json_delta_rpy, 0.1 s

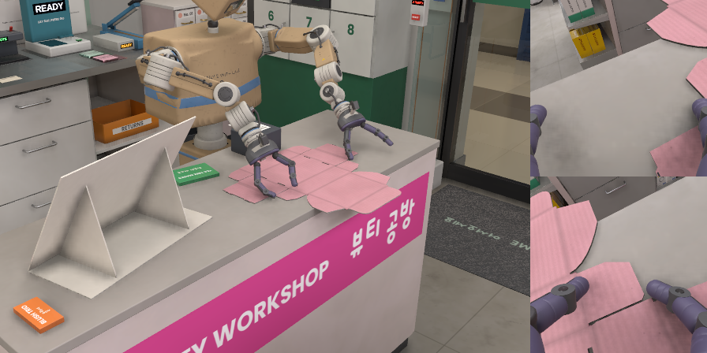R 674 -361 23, 73 -6 -68, -36 -88 -31, 51, tips 0 -35 146, 0 33 146. L 690 38 22, 81 -22 -54, -35 -93 -14, 126, tips 0 75 146, 0 -74 147. Base. Camera 1692 -1566 775, -61 68 -41, 74 67 0

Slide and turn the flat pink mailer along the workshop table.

{"right": {"position": {"x": -0.7, "y": 5.8, "z": 0.1}, "rotation": {"roll": 0.1, "pitch": 0.1, "yaw": 0.5}, "grip": 0.42}, "left": {"position": {"x": -0.8, "y": 5.8, "z": -0.1}, "rotation": {"roll": 0.0, "pitch": 0.4, "yaw": 0.5}}}
